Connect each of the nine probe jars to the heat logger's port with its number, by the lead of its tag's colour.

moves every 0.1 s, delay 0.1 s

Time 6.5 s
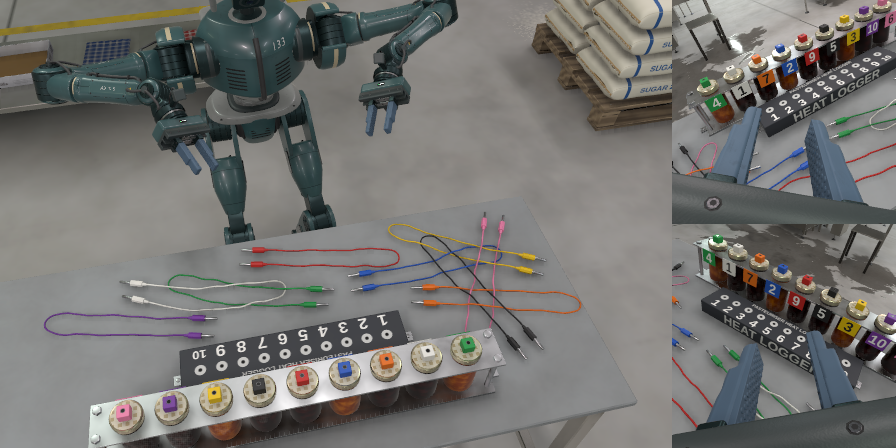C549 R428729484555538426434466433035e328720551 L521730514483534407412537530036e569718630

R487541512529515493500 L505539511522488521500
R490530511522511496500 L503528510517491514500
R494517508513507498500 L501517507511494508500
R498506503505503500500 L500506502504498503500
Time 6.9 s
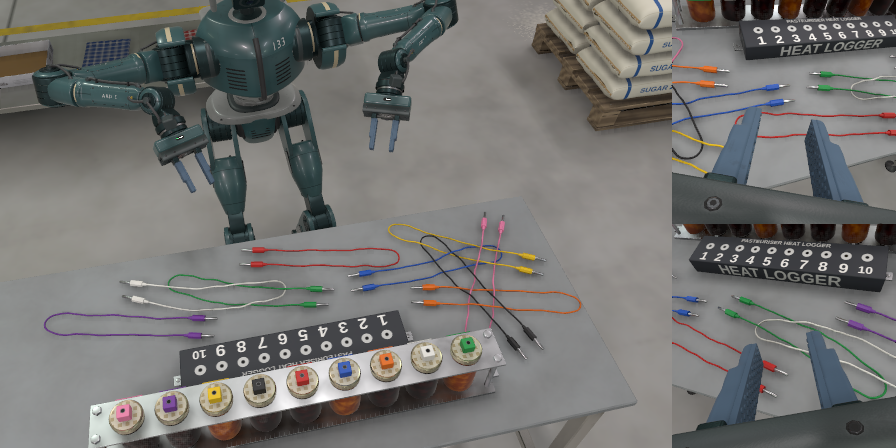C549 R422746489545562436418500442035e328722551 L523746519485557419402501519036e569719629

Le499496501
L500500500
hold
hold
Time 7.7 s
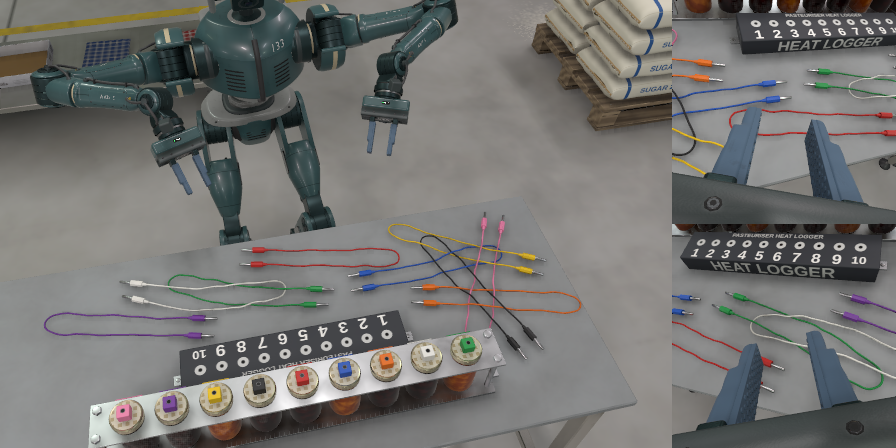C549 R419746485543563435417500445035e325721548 L520746513483557420402500521036e567718621

B537476476
B544472472
B549468469
B552465466
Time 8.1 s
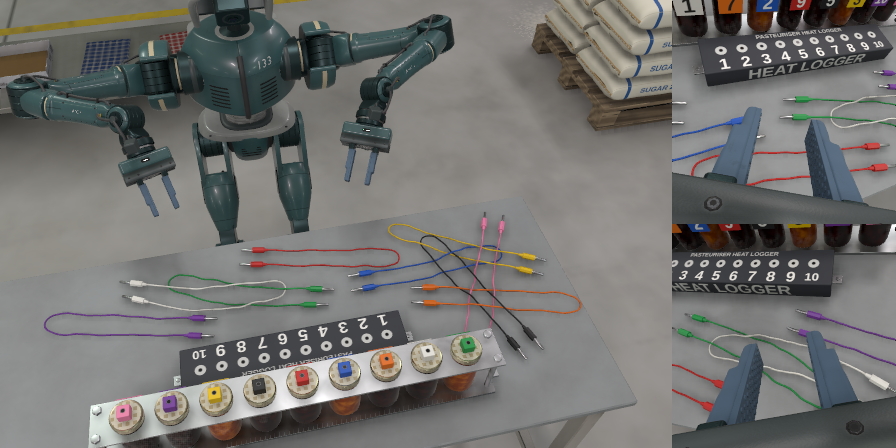C549 R400746465537563432412500452035e312721536 L503746484476557422404500529036e559718588

B552465466
L500499501 B553465465
B550467467
B547470470
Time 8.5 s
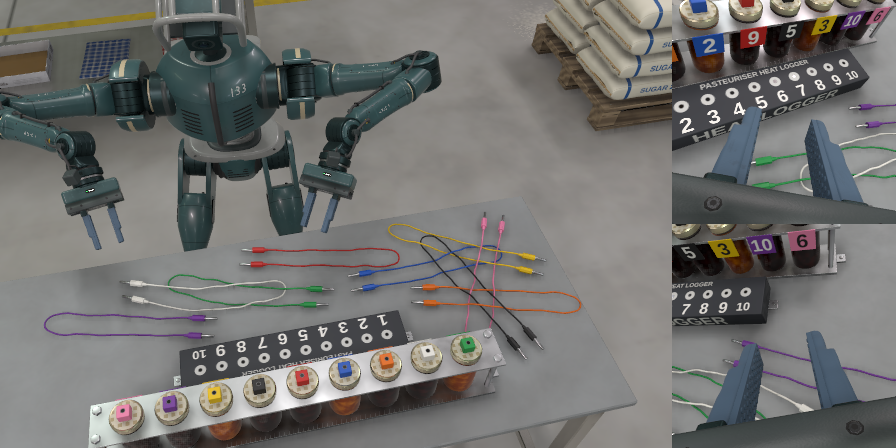C549 R377746445531563429408500460035e298721526 L481746455469558424407500538036e549718558

B541473474
R500500500 B533478478
B525484483
B516490489
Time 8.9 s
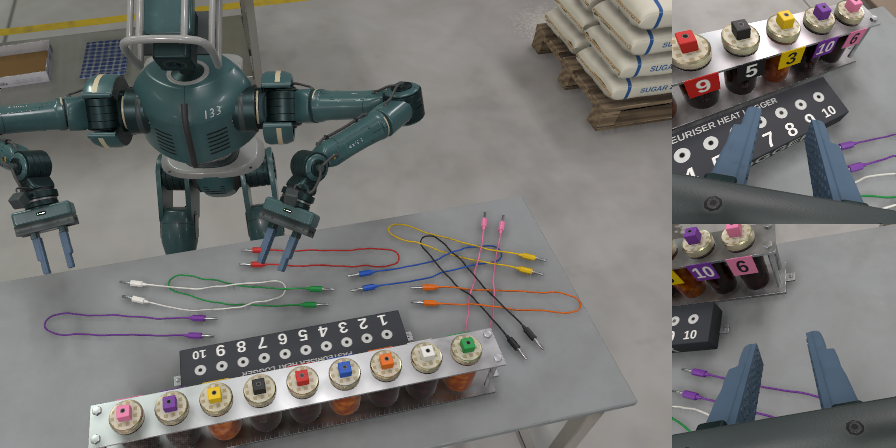C549 R356746431525563427405500467035e284721517 L461746432463558427411500545036e536718528

B507496495
hold
hold
hold
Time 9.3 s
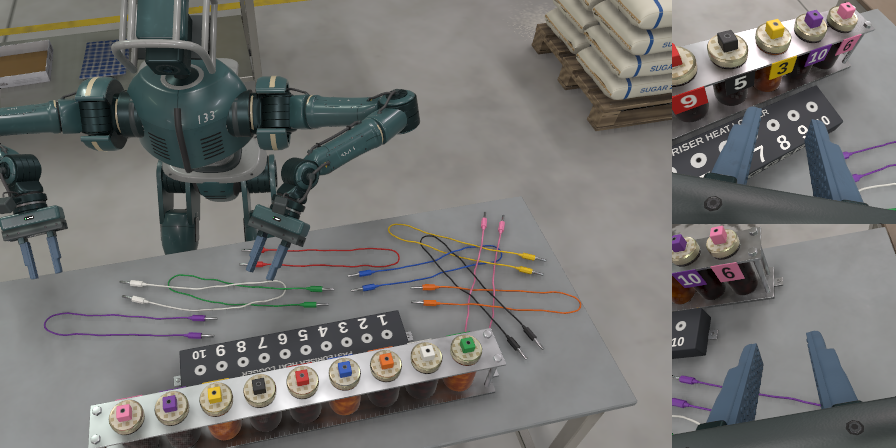C549 R353746429524563426405500469035e280721515 L458746429462557427411500546036e533718521

hold
R502503500503504501500 L497503500503500498500
R506507500506508501500 L495506500507500496500
R510512499510514502500 L491511499513501494500
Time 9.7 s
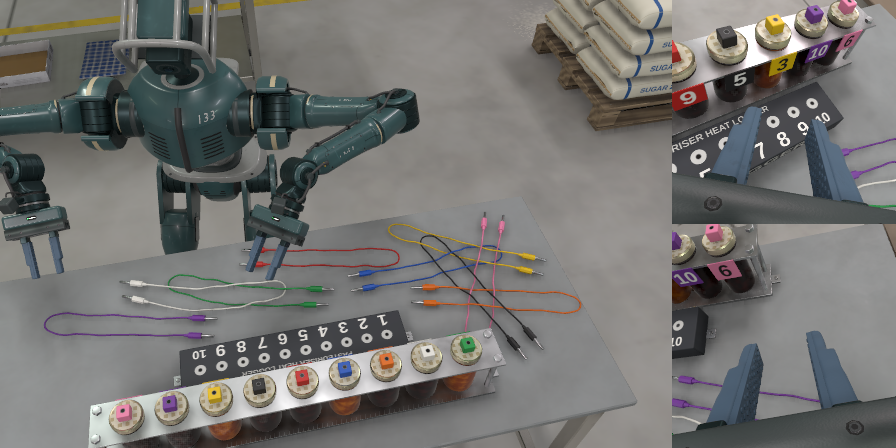C549 R354748429519566428403500474035e282720512 L457747429464562430411501546036e532716519

R513516500515519502500 L487515498517501492500
R516519501518522501500 L486516499519500490500
R516520502518523500500 L486514500518500490500
R517519502519523499500e538485469 L489510500514501492500
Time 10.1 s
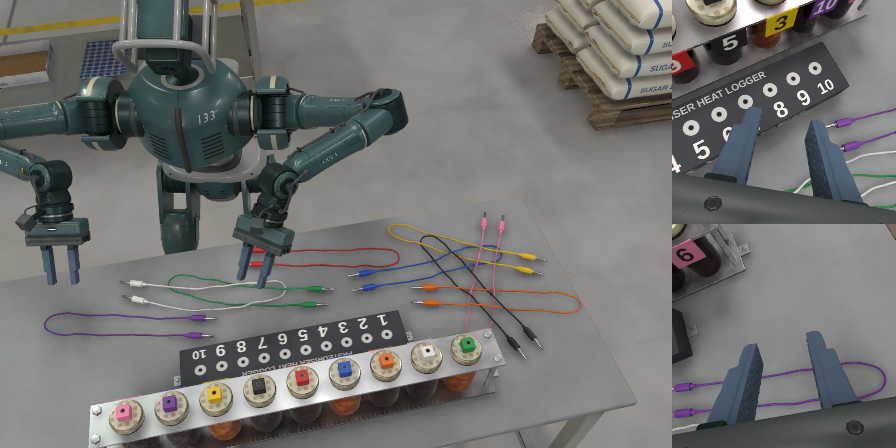C549 R360755429499581442400501502035e292713500 L452753429472581448412500547036e524709510

R518518502518523497500e536490473 L494507500509501495500
R520517503517523495500e534497475 L497503500
R520518503517523493500e530503478 L499501500
R521518503517523492500 L500501500500500500500
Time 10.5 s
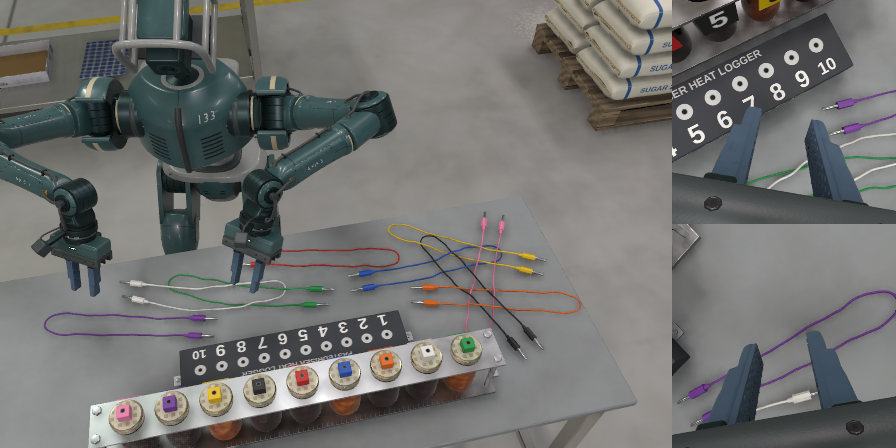C549 R368763430488594469407500538035e308709488 L449756429477588458412500548036e517705503

R522518503516523491500 L500500500
R523518502515523489500
R523517501513523487500
R524516501512523486500
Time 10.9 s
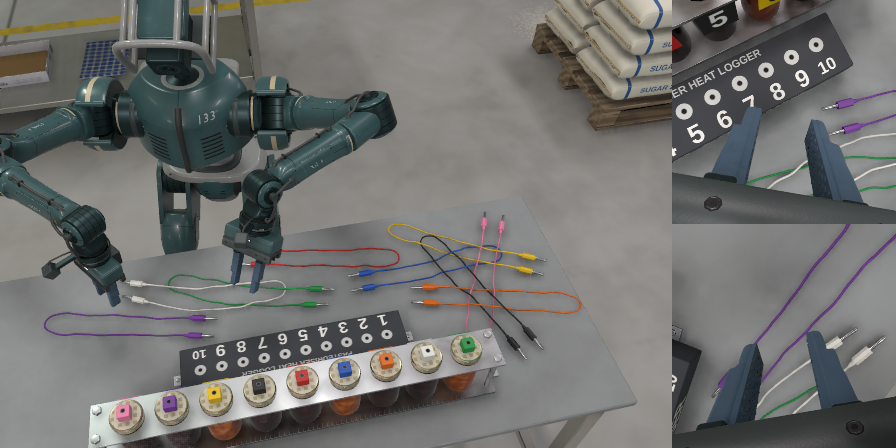C549 R379772431499600499430500572035e320716478 L449756429477588458412500548036e517705503

R524516501511523485500
R525516500510523484500e501515495
R525515498508523484500
R525515498507523483500
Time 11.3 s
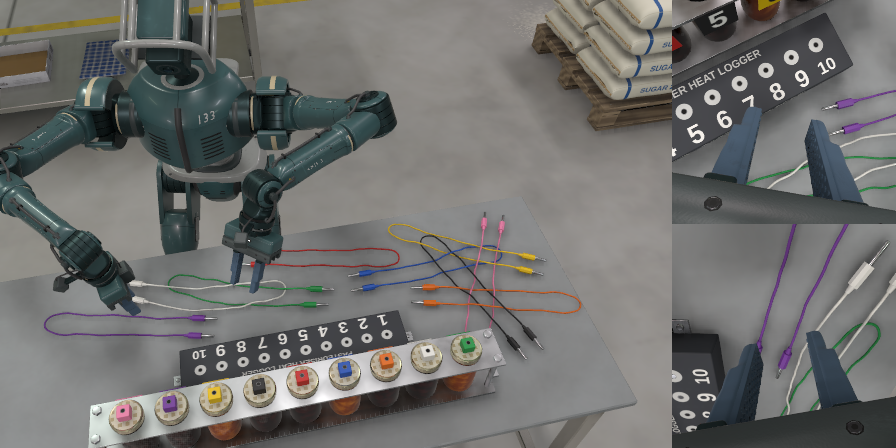C549 R391779431524597510460500592035e321723476 L449756429477588458412500548036e517705503

R525515497505523482500
R525514496503523481500
R524514496502523482500
R520516496501519485500
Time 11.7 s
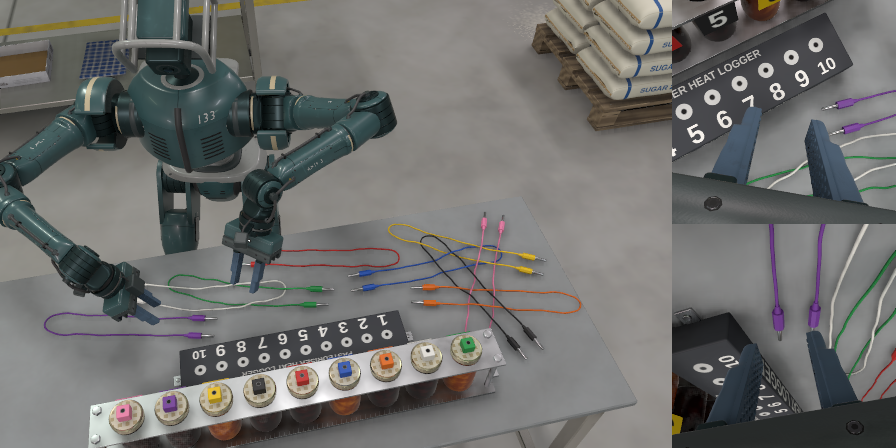C549 R402785430552585503495500600035e315733477 L449756429477588458412500548036e517705503

R515518497500514489500
R508516498499508493500
R504512499499504497500
R501506500
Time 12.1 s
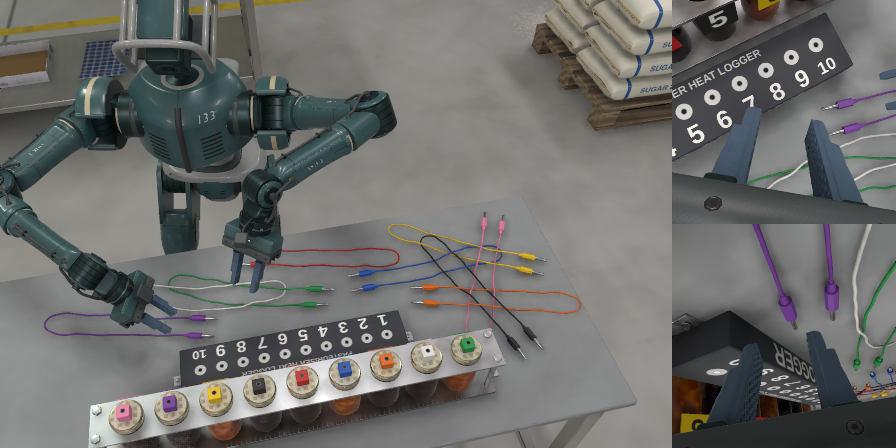C549 R406792429561579494510500600035e313737478 L449756429477588458412500548036e517705503

R500502500500500500500
hold
hold
R512510501500498500500e510503495
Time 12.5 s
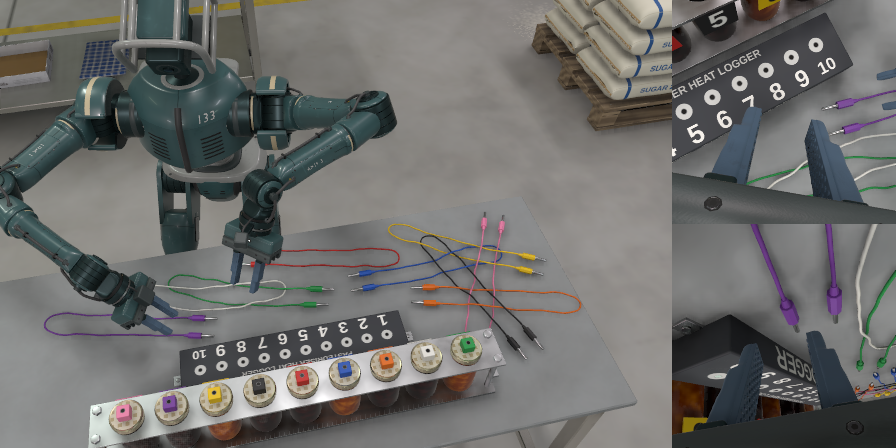C549 R406793429561579494510500599035e313738478 L449756429477588458412500548036e517705503

R523519502500496500500e519506491
R524524502500496500500
R519525501500497500500
R510522501
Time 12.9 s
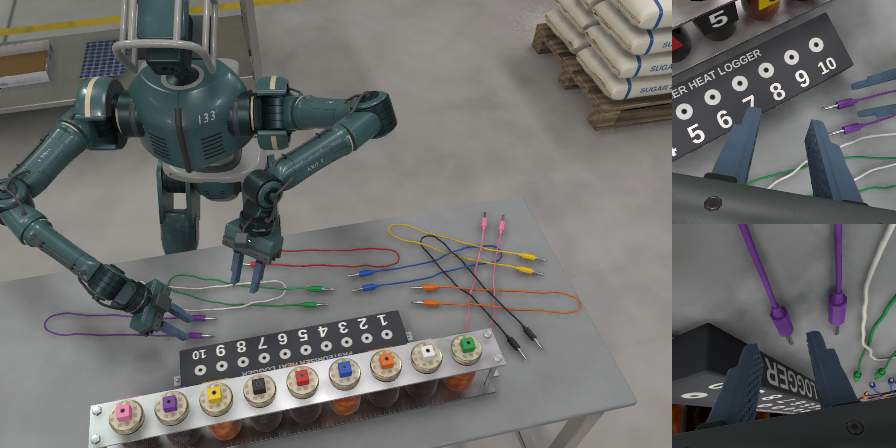C549 R415801430561579497505500600035e319741475 L449756429477588458412500548036e517705503

R503516501
R500511500
R500508500
R500505500
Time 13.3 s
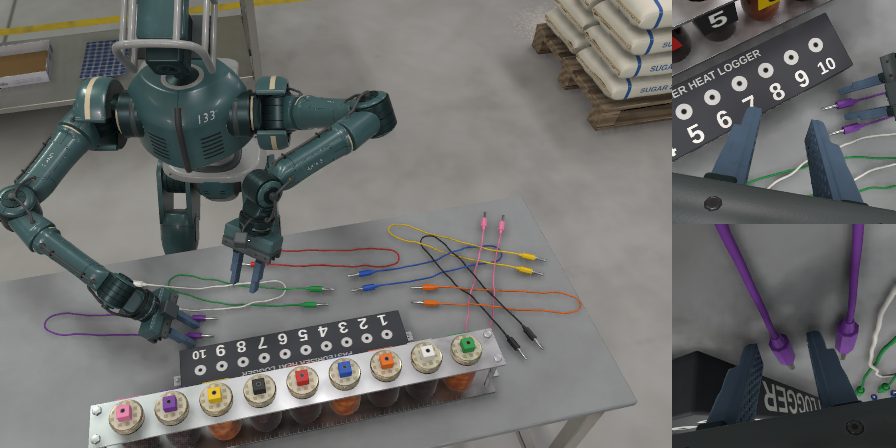C549 R416807430562579497505500600036e322746474 L449755429477588458412500548036e517705503

hold
hold
R500506500499500501464
hold
hold
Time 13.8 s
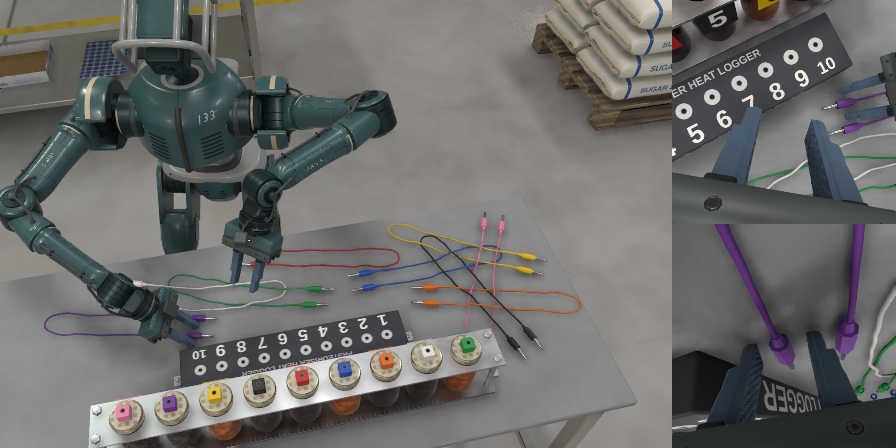C549 R416807430562578497504500600036e322746474 L449755429477588458412500548036e517705503

hold
hold
hold
hold
hold
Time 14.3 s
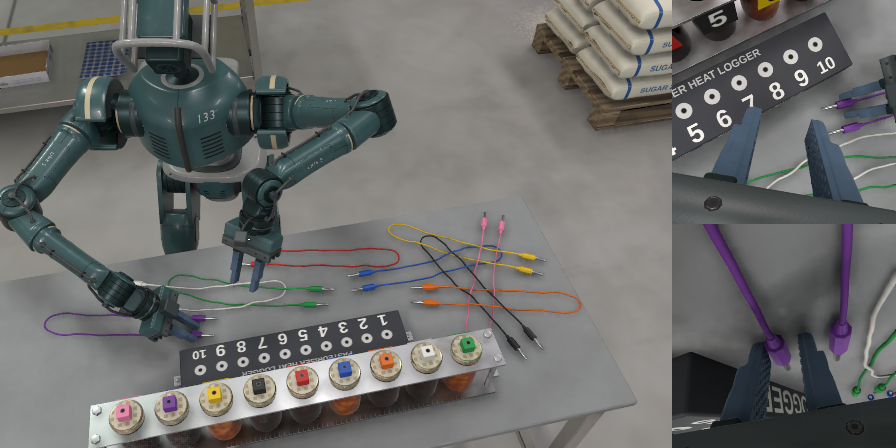C549 R416807431562579498504499600015e322746474 L449755429477588458412500548036e517705503

hold
hold
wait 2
R499499498
R498491498499499501500
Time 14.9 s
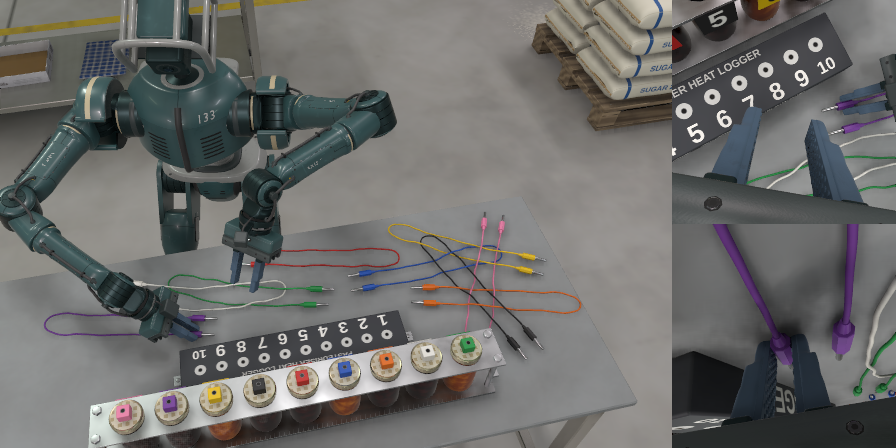C549 R416807431562579498504500600014e322746474 L449755429477588458412500548036e517705503

R493481502500495503500
R484476508500490505500 L499500501
R473478511499484509500 L495503502503503499500
R463484513499479512500e491481504 L490508504506507497500e496500494
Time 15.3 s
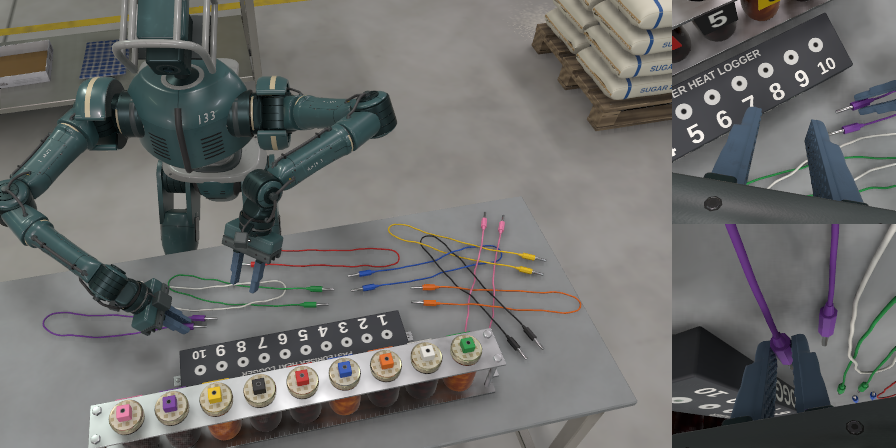C549 R411799432557582503493501600014e320742474 L449756429477588458412500548036e517705503

R457487512498475514500 L482514507510512494500e481495483
R455488510496474514500 L475519510513516491500
R454489505495475513500 L472522511513518488500
R453489501494474513500 L472522512513520487500
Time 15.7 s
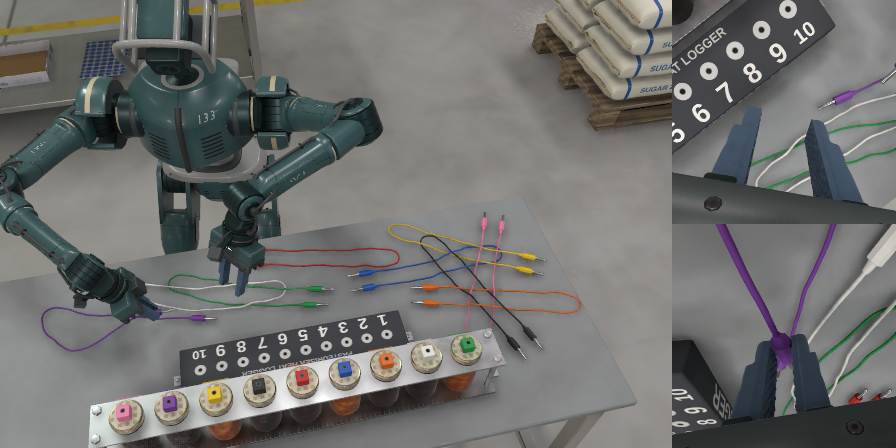C549 R392793437535592515457501590014e316734476 L440763432481596478424500565036e509704495

R454489497492474513500 L472522512513520486500
R455489494491474512500e491484507 L472521511512520485500
R457490491490475511500 L473521510510520484500
R459489487489474510500 L473521510509520483500e445504481
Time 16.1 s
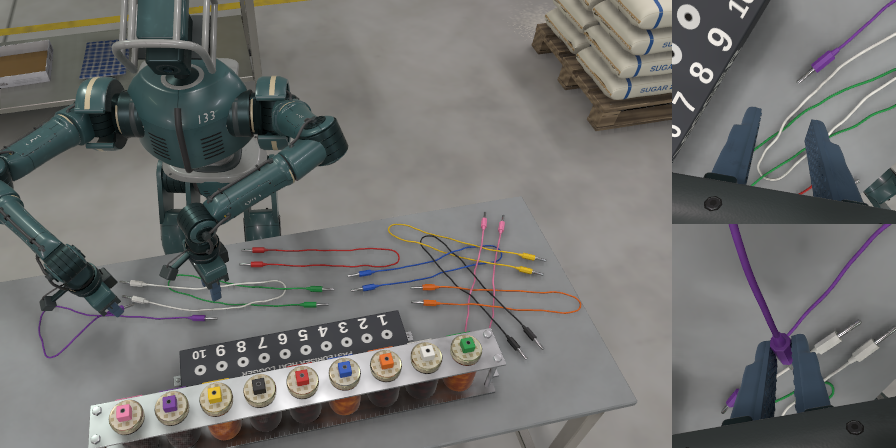C549 R372788435512598513425501566014e311728479 L428772437500600500448500585036e491705483

R463490484488474508500 L474521509508520482500
R466490482487475507500 L474520508506520482500
R470490481487475506500 L474519507504520482500
R474489480486474504500 L475520507503519482500
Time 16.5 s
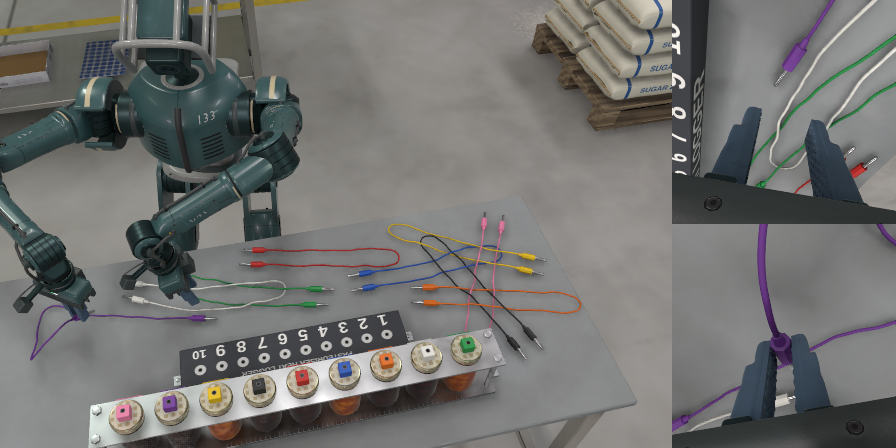C549 R354783426498600493404500528014e304725485 L415782442532594507481500598036e460711475

R477490479486474503500e483498514 L479521506502516485500
R481490480486474502500e484498514 L484521504501512488500
R485490481486474500500 L491517501500507493500
R488490482486475498500 L496512500499503498500
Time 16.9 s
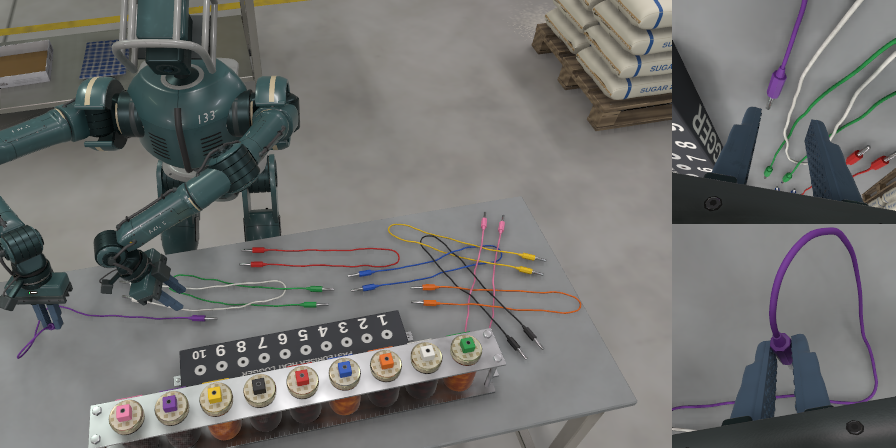C549 R346778417503596472401500488014e296725492 L407791444550587501499499600036e443718475

R492491484486476497500 L500506500
R495491487488478497500
R497494492491483497500 L500500500500500500500
R498496495494489498500
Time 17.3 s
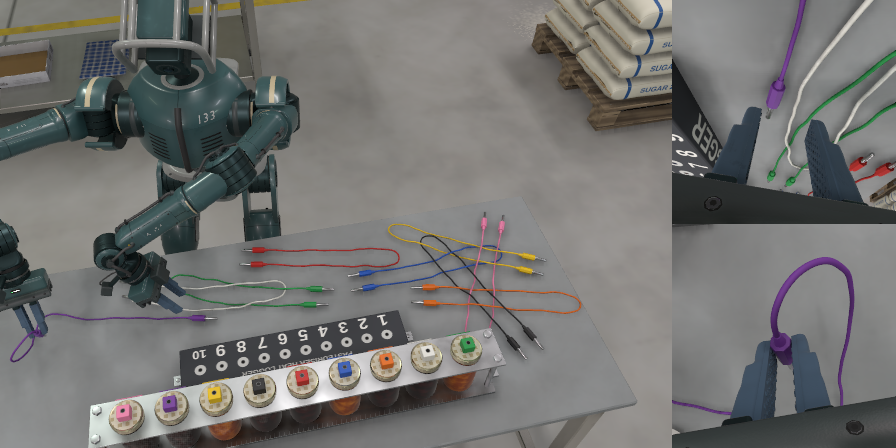C549 R343775412520589459410500456014e290729497 L407793444550587500500500600036e443719475

R500498498497495499500
hold
hold
hold
L510508496500502495493
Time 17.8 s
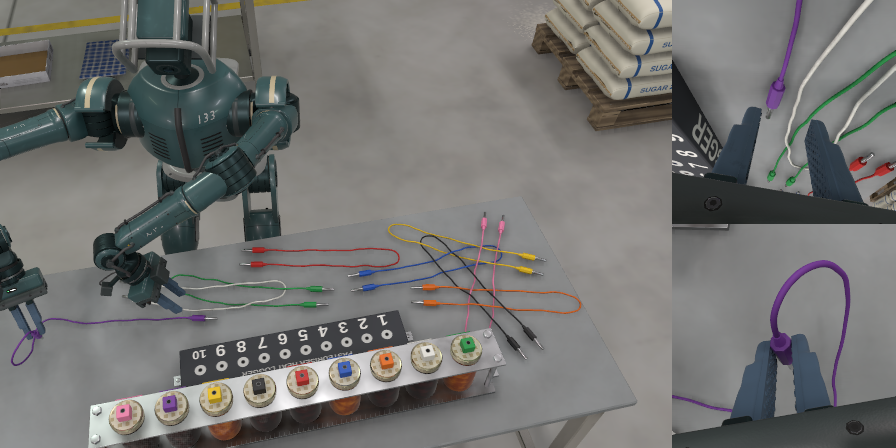C549 R343774411522588457412499452014e289729498 L407793444550587500500500600036e443719475

L520517492500504491500
L520523492500504491500e500520495
L515524494499503493500e500522495
L509521497499502496500e500519496
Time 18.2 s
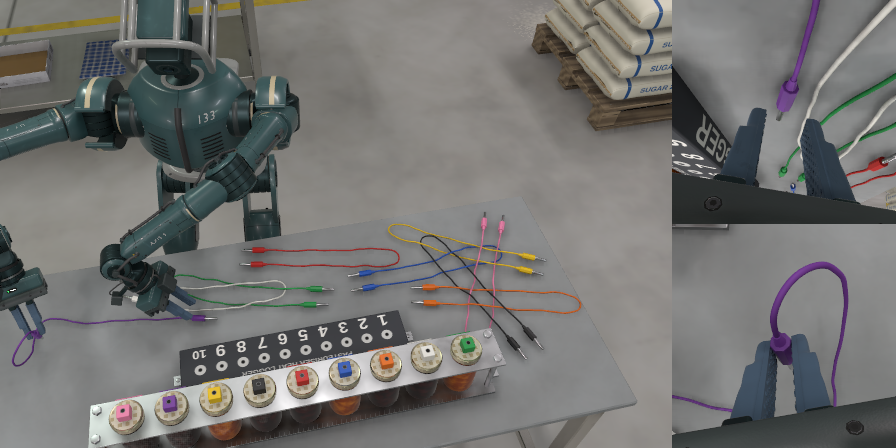C549 R343774411522588457412499453014e289729498 L414800441559580497505499600029e443726473

L503516500500501498500e502517497
L500511500
L500508500
hold
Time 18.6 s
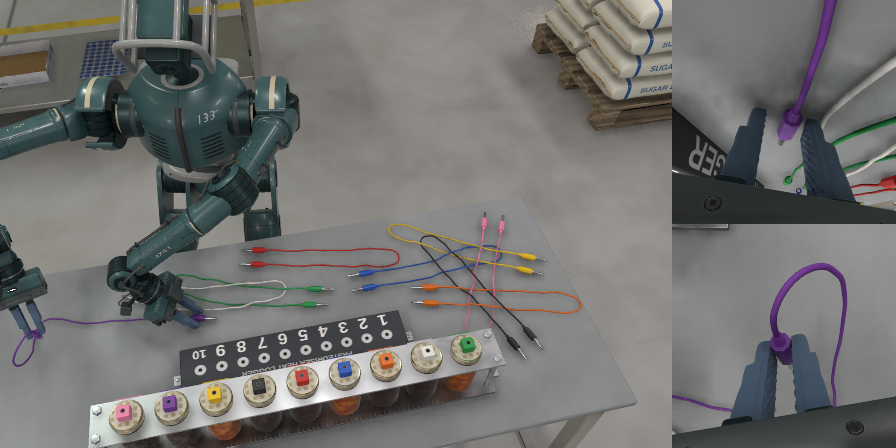C549 R343774411522588457412499453014e289729498 L416806440562579497506500600029e443731472

L500505500
hold
hold
L500505500500500501471
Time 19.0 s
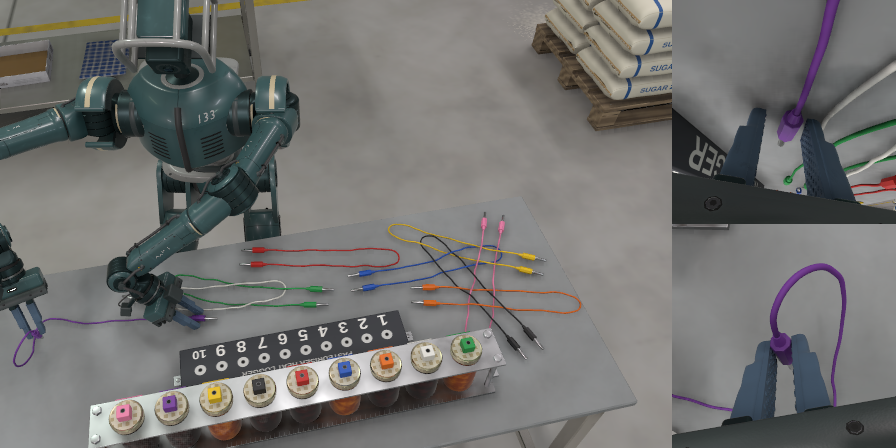C549 R343774411522588457412499453014e289729498 L416806440562578497506499600029e443731472

hold
hold
hold
hold
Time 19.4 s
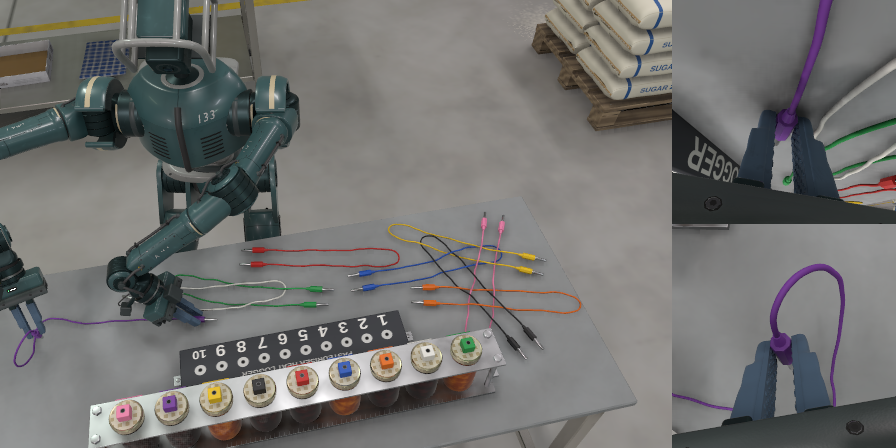C549 R343774411522588457412499453014e289729498 L416806441562578497506499600014e443731472

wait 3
R505499497500499499500 L500498499499500501500
R512496495499499498500 L501491499499499502500
R521493494498500498500 L501480498499496504500
R528489492496500498500 L502474498500492508500
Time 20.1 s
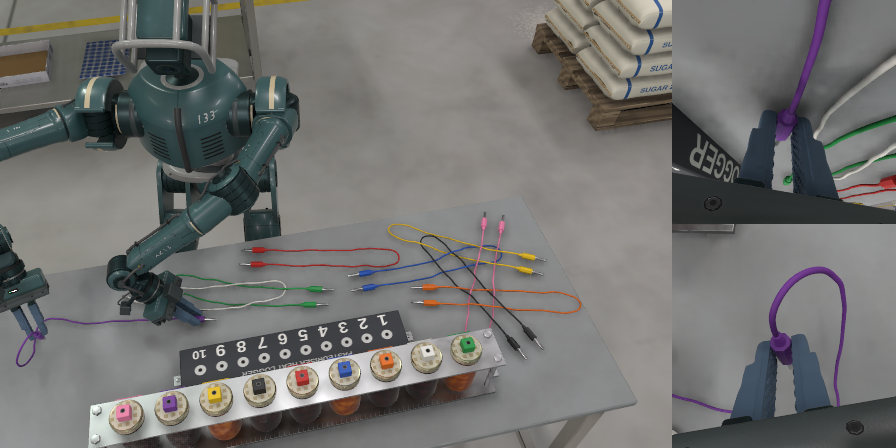C549 R345774410524587457412500452014e290729497 L416805440561579496506500600013e444730472

R533488490495499498500e514492487 L502474497500488513500
R533488489495499497500 L503479495499484518500
R534487490495499497500 L503482494497481520500
R534487490496499497500 L503484493496480520500e538488501
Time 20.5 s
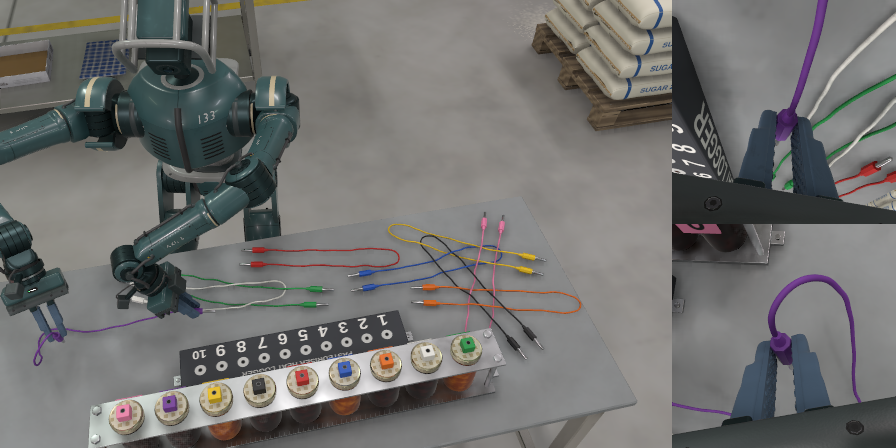C549 R359768406527583452413500451014e296727491 L417794439545589505488501599013e455723471

R534487489496499497500 L503485491495480520500
R534487489495499497500 L502486490493481520500
R535488490495499498500 L503487490491481520500
R534488490495499498500e521493488 L503488490490481518500
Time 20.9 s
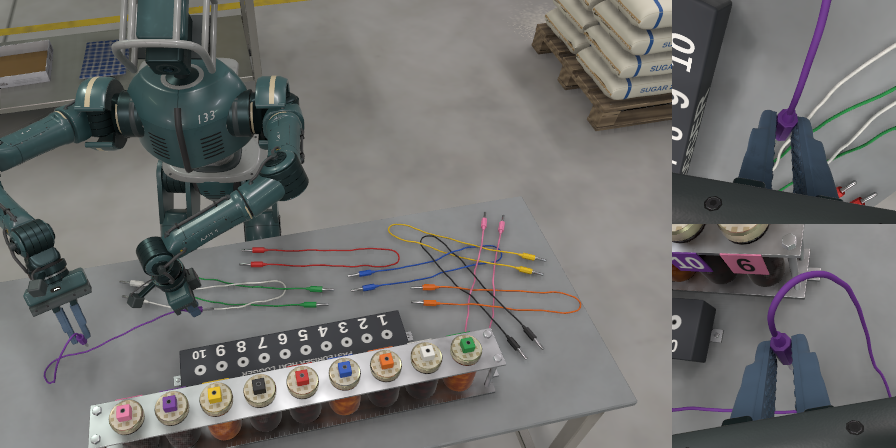C549 R374763401532578447413501450014e304725485 L418787435513599505458501591013e473719472

R534487490495499497500e521493489 L504489489489480517500
R533487490495499497500e522494489 L504489488487480517500
R533487489495499497500 L505490487485481516500
R534487490495499497500 L506492487485481514500e527493514
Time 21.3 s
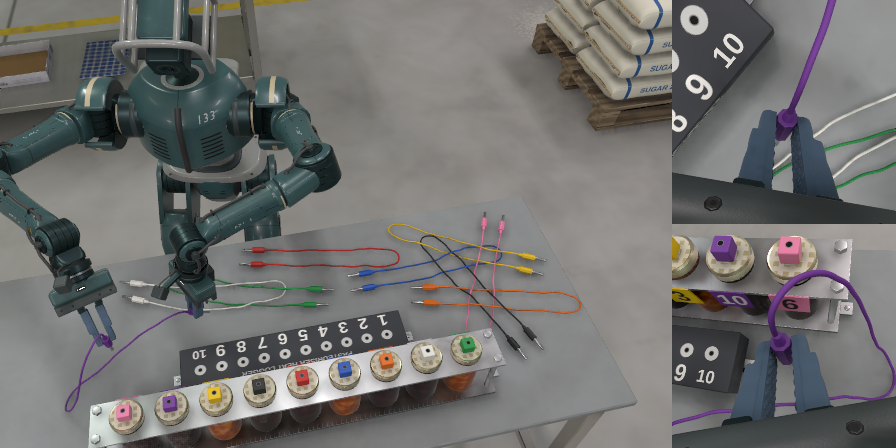C549 R390757397535573442414500449014e314722479 L419782430487598487432500574013e490717477

R534488490495499497500 L506493487484480513500
R534487490495499497500 L506494487483480512500
R533488490496500497500 L508495487482480510500
R532488489496500497500 L509497486481480509500
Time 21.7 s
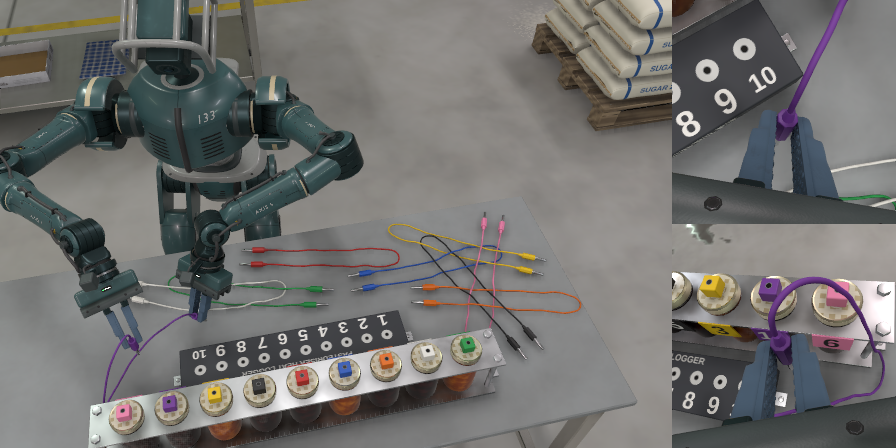C549 R407751392540566437415500447014e328721474 L423778423476585454412500547013e501715484

R527492488496499498500 L509498486481481507500
R520497487497499498500 L508500486482482506500
R511504486498500499500 L506504484485486505500
R504508486 L503508484490490503500
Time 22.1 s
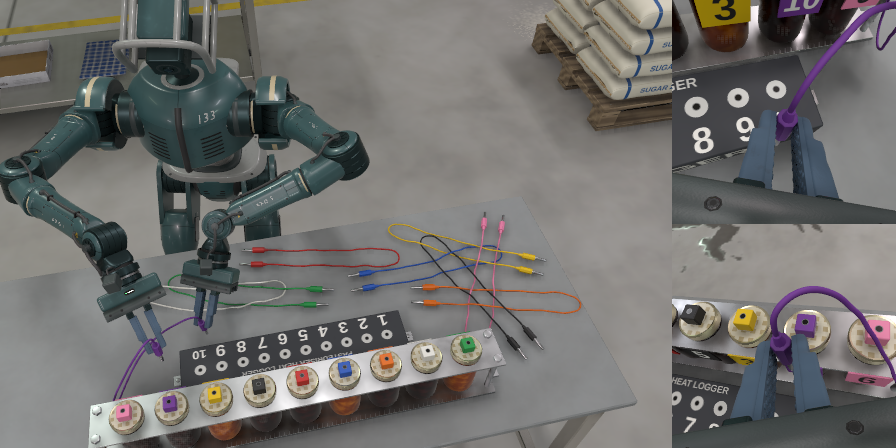C549 R418748386542562434415501447014e338723471 L426778417484567427402500521013e502719482

R500509489 L501510486495495501500
R499506493 L500509490498498500500
L500505495
hold
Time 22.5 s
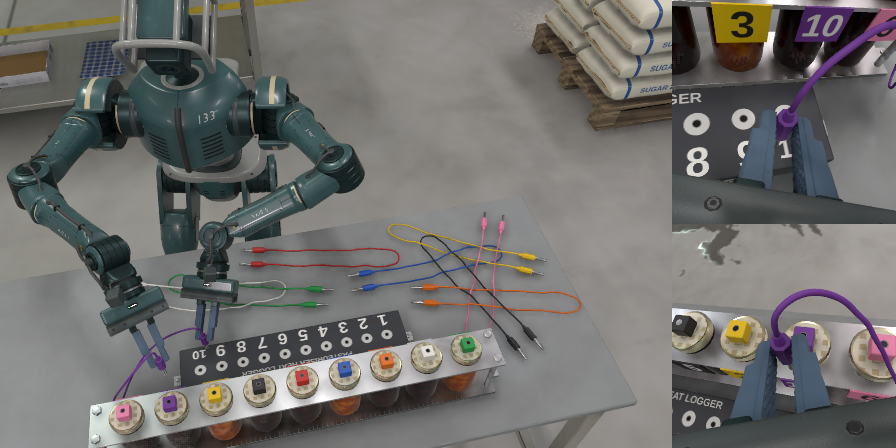C549 R418752382542562434415500447014e340725471 L427782412489561422401499514013e499723480

hold
hold
hold
R501501492 L496501490
R502502485 L493502481e488499494
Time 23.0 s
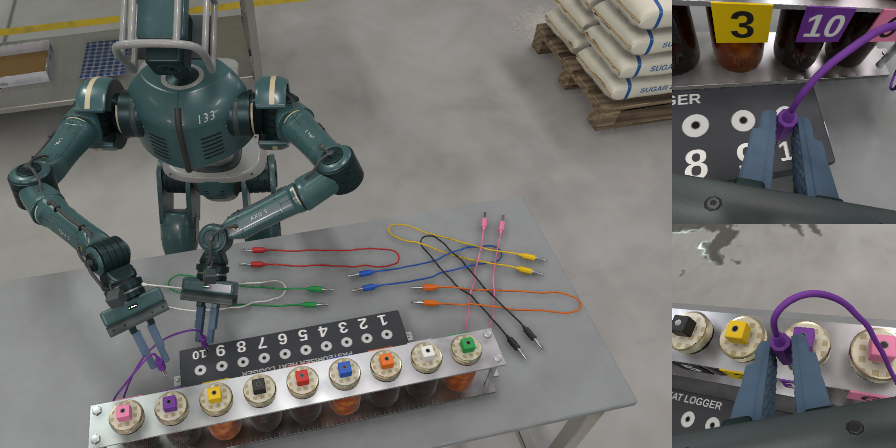C549 R418751382542562434415500447014e340725471 L427782411489561422401499514013e499723480

R503505482 L493503481
R503505483 L494503485
R503506486 L497504492
R502506489 L499505497
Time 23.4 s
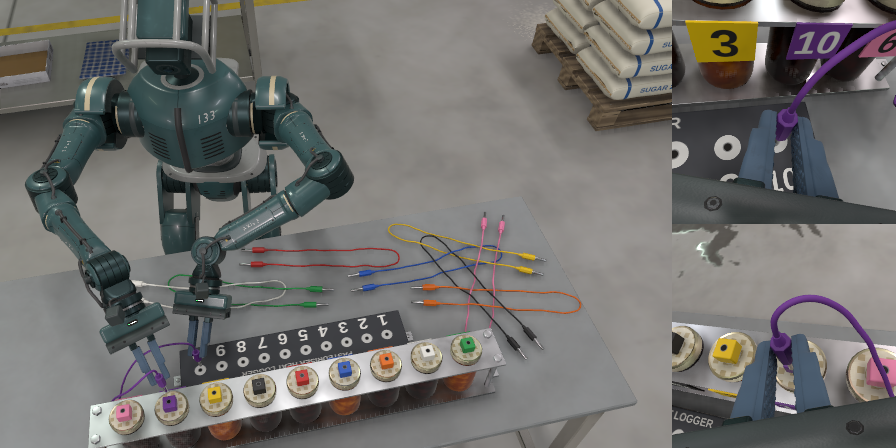C549 R419754374542562434415501447014e351729470 L424784404489561422401499514013e494724477

R501506494 L500505499
R501505497 L500507499
R500505498 L500509499
R501507499 L500510499
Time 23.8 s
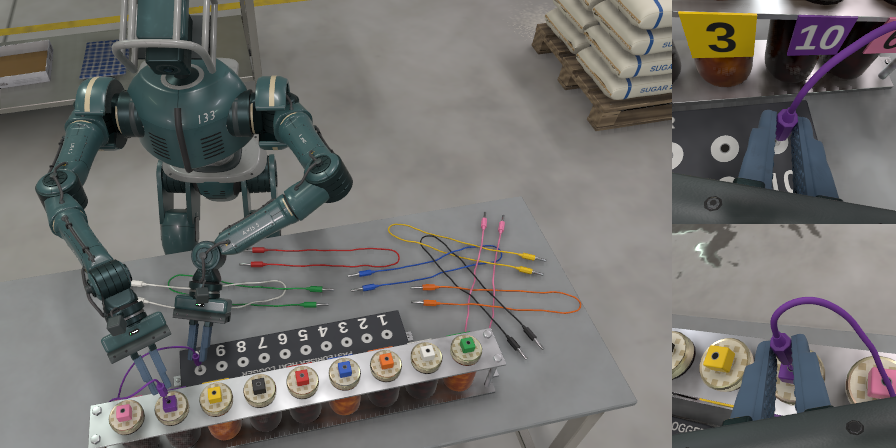C549 R420756372542562434415501447014e353730470 L423786403489561421401499514013e493726476

R501509499 L500508501
R500510500 L500502501
R499507500
hold
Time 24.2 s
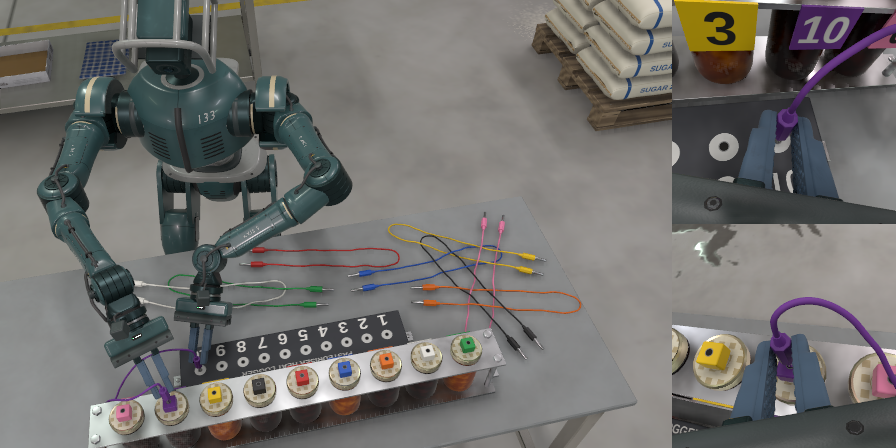C549 R420760372542562434415501447014e353732469 L423788403489561421401499514013e493727476

hold
hold
R500509499501500501500 L500508500502500500500
R500516499503500502500e509502500 L500515500503500499500
R500518499 L500519500503500499500e494504497
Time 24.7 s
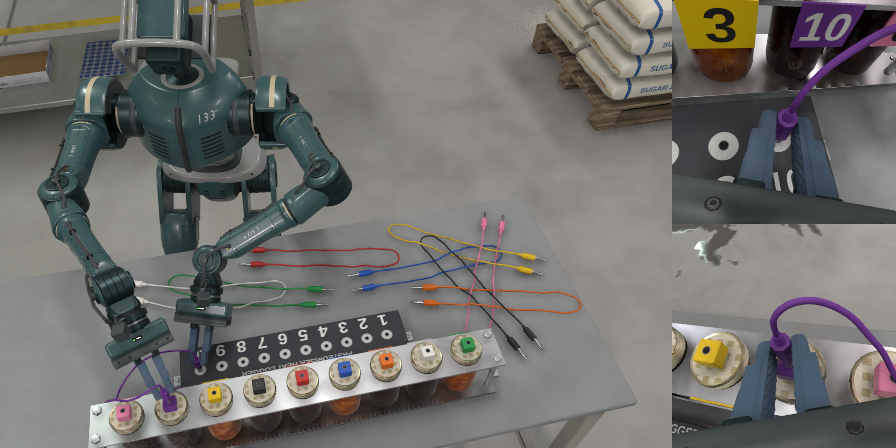C549 R420762372542562434415501447014e353733469 L423790403489561422401499514013e493728476

R500519499 L500519500503500500500
R500523499 L500523500
R500522499 L500521500
R500521499503500502500 L500520500
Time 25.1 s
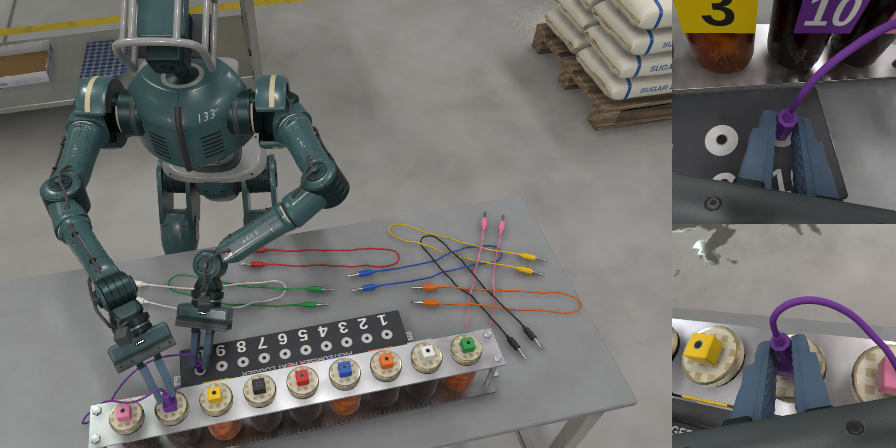C549 R420764372542561433415500447014e354734469 L423793403489561422401499513013e492730475

hold
hold
R500513498503500502500 L500512500504501500500
R500506498503500501500 L500506500503501500500
